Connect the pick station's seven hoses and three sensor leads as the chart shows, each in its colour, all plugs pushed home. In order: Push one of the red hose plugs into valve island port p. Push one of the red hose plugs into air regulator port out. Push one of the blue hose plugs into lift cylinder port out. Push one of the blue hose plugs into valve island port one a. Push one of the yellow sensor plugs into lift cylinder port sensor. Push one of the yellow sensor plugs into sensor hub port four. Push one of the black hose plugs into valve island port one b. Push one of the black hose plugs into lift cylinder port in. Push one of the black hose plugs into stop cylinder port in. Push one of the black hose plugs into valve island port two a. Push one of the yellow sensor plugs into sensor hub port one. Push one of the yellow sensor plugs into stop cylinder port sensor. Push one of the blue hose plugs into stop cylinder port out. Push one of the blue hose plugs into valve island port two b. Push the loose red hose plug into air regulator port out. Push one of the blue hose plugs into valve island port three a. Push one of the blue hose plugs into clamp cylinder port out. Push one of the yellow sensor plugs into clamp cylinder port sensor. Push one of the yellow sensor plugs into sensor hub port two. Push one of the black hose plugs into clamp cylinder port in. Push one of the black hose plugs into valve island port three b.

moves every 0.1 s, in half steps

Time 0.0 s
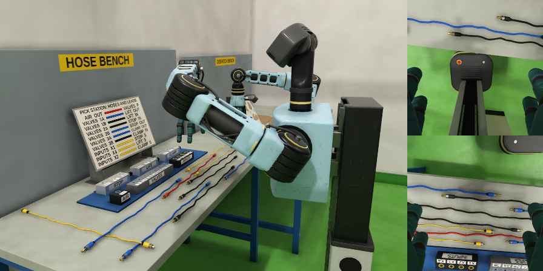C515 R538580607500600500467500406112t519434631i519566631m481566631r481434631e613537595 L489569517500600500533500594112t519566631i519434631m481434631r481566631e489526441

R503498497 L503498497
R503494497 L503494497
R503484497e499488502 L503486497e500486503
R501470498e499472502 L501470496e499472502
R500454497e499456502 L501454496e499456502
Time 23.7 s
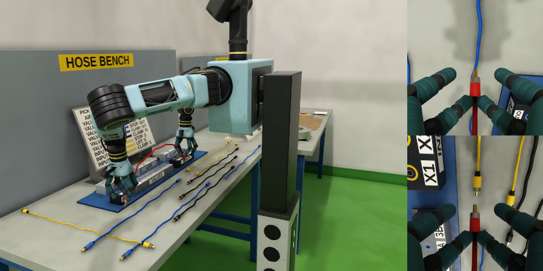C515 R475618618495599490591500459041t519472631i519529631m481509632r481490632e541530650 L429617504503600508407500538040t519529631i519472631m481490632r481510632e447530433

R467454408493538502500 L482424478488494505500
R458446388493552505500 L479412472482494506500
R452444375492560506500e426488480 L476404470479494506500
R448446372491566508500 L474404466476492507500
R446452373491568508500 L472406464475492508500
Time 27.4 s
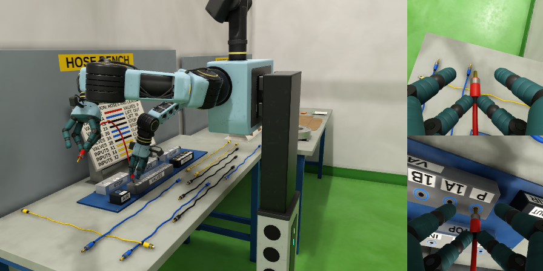C515 R428620562471596503490500401041t519472631i519529631m481509632r481490632e493542614 L407566479490587451402500519041t519529631i519472631m481490632r481509632e445516437

R504504501
R504504501
hold
hold
hold
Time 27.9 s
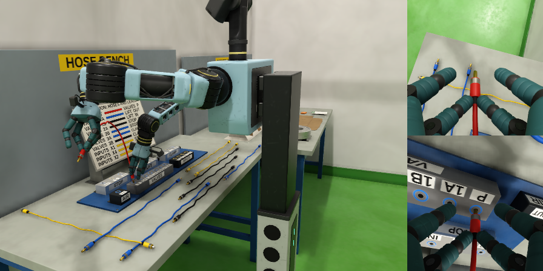C515 R428620562471596503490500401041t519472631i519529631m481509632r481490632e493542614 L407566479490587451402500519041t519529631i519472631m481490632r481509632e445516437

hold
hold
hold
R506504499
R508506499
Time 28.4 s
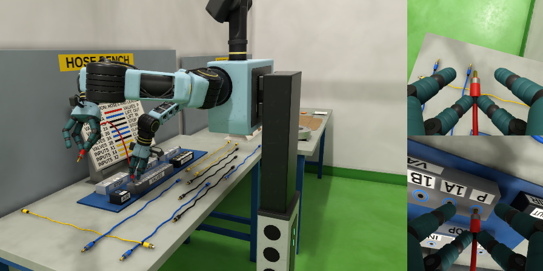C515 R428620562470595503490500401041t519472631i519529631m481509632r481490632e493542614 L407566479490587451402500519041t519529631i519472631m481490632r481509632e445516437

R511508499
R511510499
R508514499
R506518499
R502518501500500500500
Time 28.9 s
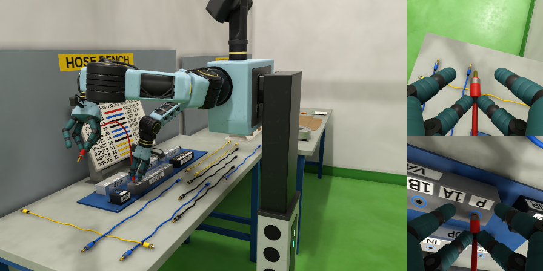C515 R429622562470595503490500401041t519472631i519529631m481509632r481490632e493543614 L407566479490587451402500519041t519529631i519472631m481490632r481509632e444516437

R504520501
R504522501
R504526501
R503530503
R502528501
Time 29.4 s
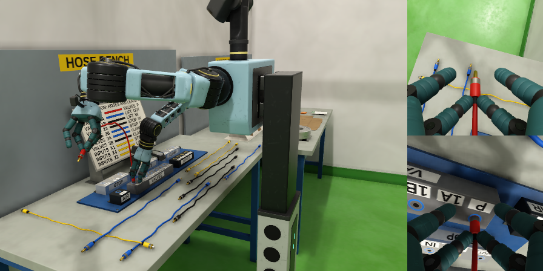C515 R429624562469595503490500401041t519472631i519529631m481509631r481490632e494544613 L407566479490587451402500519041t519529631i519472631m481490632r481509632e444516437

R503526503m500497498r500505498
Rm500494498r500508497
R503516503m500492497r500511495
R503506503m500489497r500514495e495494496
R503498503m500488497
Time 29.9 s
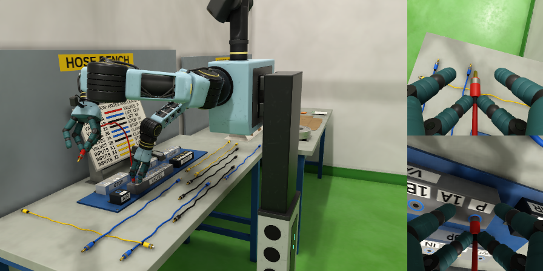C515 R429624562469595504490500401041t519472631i519529631m481509631r481490631e494544614 L407566479490587451402500519041t519529631i519472631m481490632r481509632e444516437

R503494503r500513496
R504494501
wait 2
Rm500495497r500507497
Rm500494496r500511495
Rt500506500i500494500m500498499r500502499
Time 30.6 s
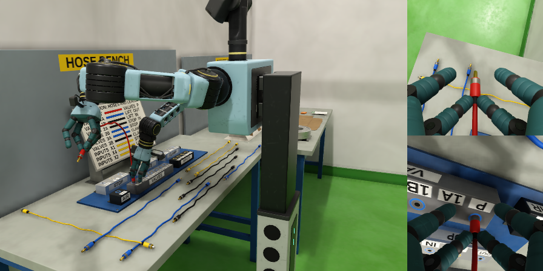C515 R429623562470595503490500401041t519472631i519529631m481510632r481490632e493543614 L407566479490587451402500519041t519529631i519472631m481490632r481509632e445516437

Rt500503500i500495499m500493498r500507498
R503498500t500512497i500481494m500480490r500520490
Rt500520492i500468486m500466479r500534479
R504496501t500519492m500466478r500535478 L503500503
R510488500t500498503i500506504m500511499r500490499 L504500511506494499500
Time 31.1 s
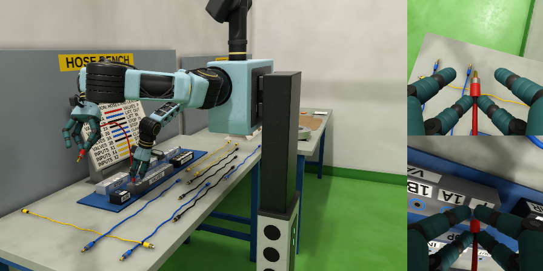C515 R429623562471595503490500401000t519491625i519503623m481509631r481491632e493543614 L407566479490587451402500519041t519529631i519472631m481491632r481510632e445516437

R516476500m500513499r500488499 L506502521514488499500
R527458499500496497500i500515508m500514499r500487499 L509504539523478498500
R537448502499494492500m500508500r500492500 L515508554531468497500
R548442508499488486500i500503501m500501500r500499500 L517516571538460498500
R554442513499482479500m500497500r500502500 L518524579543454502500
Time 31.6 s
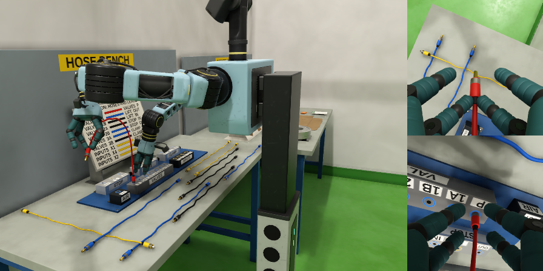C515 R435615562474596502493500400019t519482631i519517631m481521631r481479631e495539618 L409568488499594465400500502041t519529631i519472631m481491632r481510632e443516439

R560446521500474472500 L518534588545452506500e495506506
R565454531501468464500 L523540592545450508500
R568462543503464458500 L525548593544452510500
R572472554507458454500 L526552588542454512500
R570482563509456451500 L522554583537458512500
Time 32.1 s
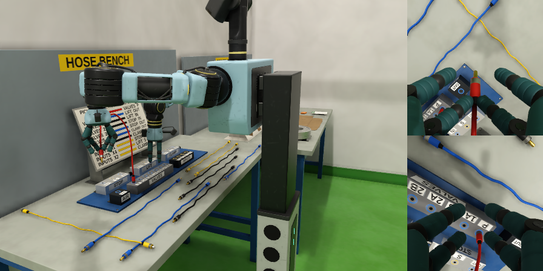C515 R449606569498600500516501401020t519482631i519518631m481518631r481481631e499533625 L413577508500600496406499466041t519529631i519472631m481491632r481510632e442519439

R566490567513454449500 L521554575533464514500
R561498571518454450500 L519554568528468513500
R558504574521454452500e490492490 L520556561524472512500
R556510577525454453500e487494484 L518556554521476512500
R556514580527454455500e487498484 L516556550517478511500
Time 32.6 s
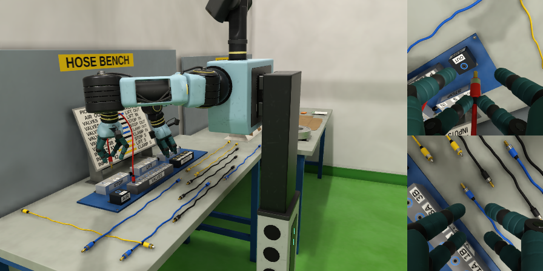C515 R462605584530594517548501413020t519482631i519518631m481518631r481481631e499531626 L416589523490599514417500444041t519529631i519472631m481491632r481510632e441523442

R555520581530456457500e487504484 L513556544515482510500
R554524583533456457500e487508481 L511558540514484509500e486522527
R551526583537456461500 L509558536512486510500
R551528583539456462500 L509558533511486509500
R552534582542458465500 L508562528508490506500
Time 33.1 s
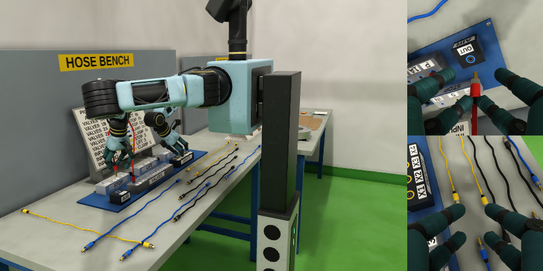C515 R474610602545574550574500433020t519482631i519518631m481518631r481481631e497532623 L418602532482596521425500434041t519529631i519472631m481491632r481510632e438528447

R550536580545460467500 L507562524506492505500
R544536575544466472500 L502560520503494505500
R536534566540472476500 L500556516503496505500
R529530550532478483500 L500546510
R520522535524484486500 L501534506
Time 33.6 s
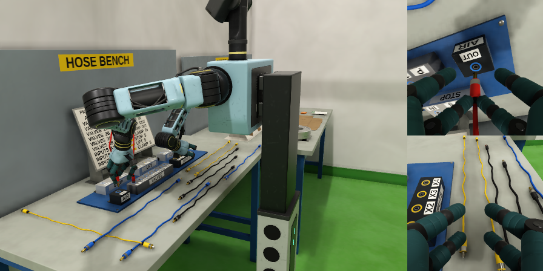C515 R482616618542545578588500452020t519482631i519518631m481518631r481481631e495539618 L418615536478595523428500431041t519529631i519472631m481491632r481510632e436534452

R513512519
hold
hold
hold
hold
L502506501
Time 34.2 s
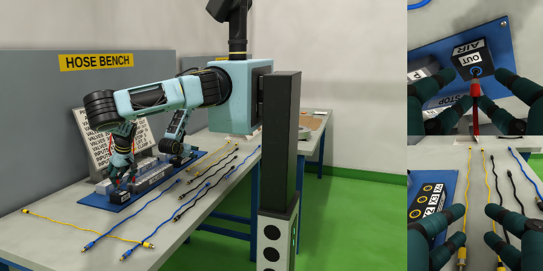C515 R484618621541539582590500456020t519482631i519518631m481518631r481481631e494541617 L417617536477595524428500431041t519529631i519472631m481491632r481510632e436535453

L499512502
L499514502
L497510503
L497506503
L499504504
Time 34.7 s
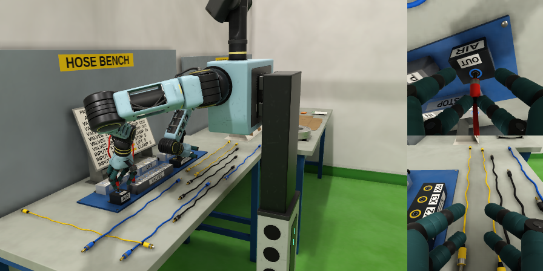C515 R483618621541540582590500456020t519482631i519518631m481518631r481481631e494541617 L417619537478595524428500431041t519529631i519472631m481491632r481510632e436536454

L499504504
L499504504
L500506503
hold
L503504500
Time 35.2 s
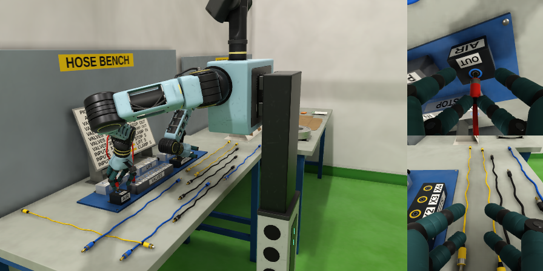C515 R484618621541540582590500456020t519482631i519518631m481518631r481481631e494541617 L416620537477594524428500431041t519529631i519472631m481491632r481509632e436537455

hold
hold
hold
hold
hold
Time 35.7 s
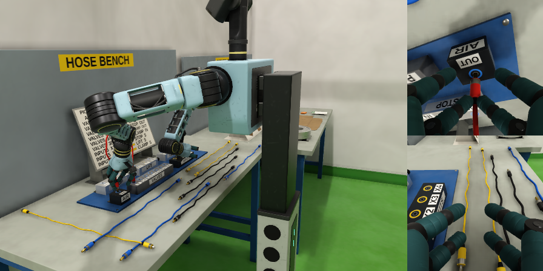C515 R484618621541540582590500456020t519482631i519518631m481518631r481481631e494541617 L416621537477594524428500431041t519529631i519472631m481491632r481509632e436537455

hold
hold
hold
L504504498
L505506497
L507510495
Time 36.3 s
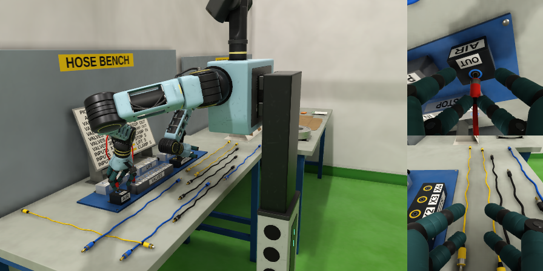C515 R484618621541540582590500456020t519482631i519518631m481518631r481481631e494541617 L416621537477594524428500431041t519529631i519472631m481491632r481509632e436537455

L507512495
L507516495
L505518497
L503518500e497502510
L501520498
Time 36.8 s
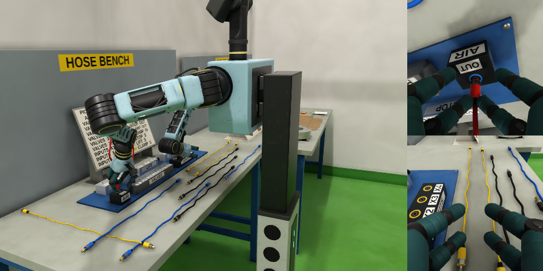C515 R484618621541540582590500456020t519482631i519518631m481518631r481481631e494541617 L417622537477594524428500431041t519529631i519472631m481491632r481509631e436538455

L501524498m500504498r500496498
L501526498m500506496r500493497
L501530498m500508495r500490496
L501530498m500511494r500486495
L503524497m500514494
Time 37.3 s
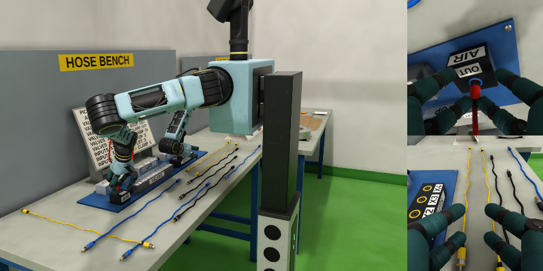C515 R484618620541540582590500456020t519482631i519518631m481518631r481481631e494541617 L417624536476594525428500431041t519529631i519472631m481490630r481509630e436538455

Lm500514495r500488497
L503514500
L503504500
L503500500
L503496500
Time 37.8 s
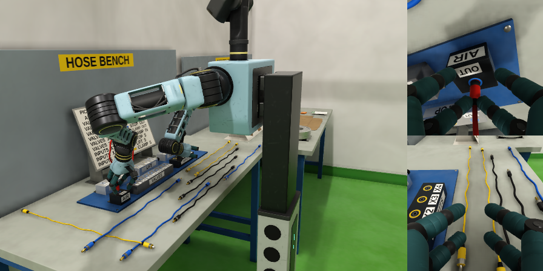C515 R484618621541539582590500456020t519482631i519518631m481518631r481481631e494541617 L417624536476594525428500431041t519529631i519472631m481490631r481509631e436538455

L503496500
Lm500507499r500495498
Lm500510497r500492497
Lm500514496r500490495
Lm500515494r500486493
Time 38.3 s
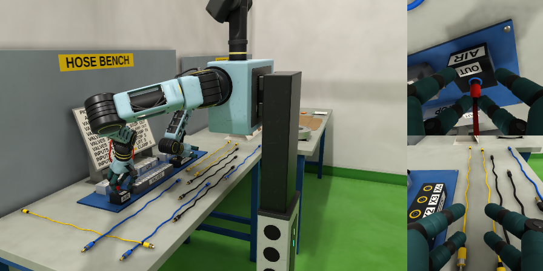C515 R484618621541540582590500456020t519482631i519518631m481518631r481481631e494541617 L417624536477594524428500431041t519529631i519472631m481491632r481510632e436538455

Lt500494500i500506500m500501499r500499499
Lt500497499i500505499m500506497r500494497
Lt500488497i500518495m500519491r500481491
Lt500481493i500529488m500532481r500468482
L504496498t500481493i500528488m500533479r500467480
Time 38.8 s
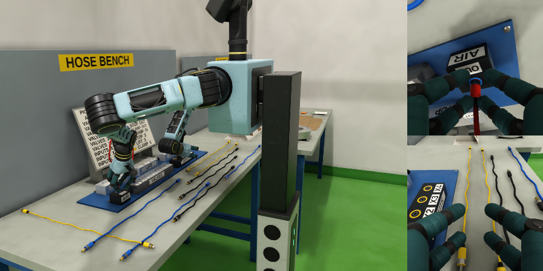C515 R484618621541540582590500456020t519482631i519518631m481518631r481481631e494541617 L417624536477594524428500431004t519513627i519492625m481492631r481510631e436537455

R501502498502500501500 L509482489498502499500t500501503i500495504m500493500r500507500
R501504498 L518464476495506496500m500488500r500511500
R503506500 L530442454488518493500m500487499r500512499
R504506501 L542432433479530488500m500491500r500508500
R503508503499500502500 L545440426470542483500t500501500m500498500r500502500
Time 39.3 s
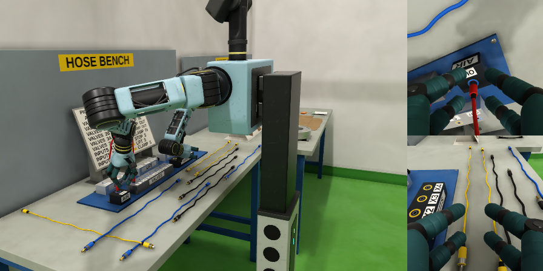C515 R484619621541539583590501456020t519482631i519518631m481518631r481481631e494542616 L422614528484597519420498440018t519518631i519483631m481480631r481520631e438533448

R502508504 L543456429462548480500i500499500r500499500
R503508505 L535474438457552477500m500502500r500498500
R503508505497498500500 L528488448452550479500e483476533
R502506504 L522498454448550481500e477482551
R503506503e497498495 L520506460447548485500
